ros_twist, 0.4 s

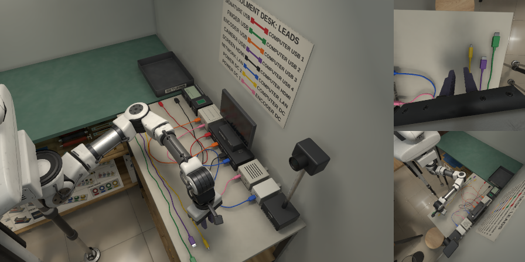R 656 -271 63, 5 -17 -98, -96 -27 0, 21. Base. Camera 444 -601 976, 30 59 -75, 89 -45 1

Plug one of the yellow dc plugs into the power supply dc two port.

twist: {linear: {x: -0.058, y: -0.089, z: -0.022}, angular: {x: -0.01, y: 0.01, z: -0.56}}
gripper: {position: 0.021}
cmd_vel: {linear: {x: 0.000, y: 0.000}, angular: {z: 0.000}}
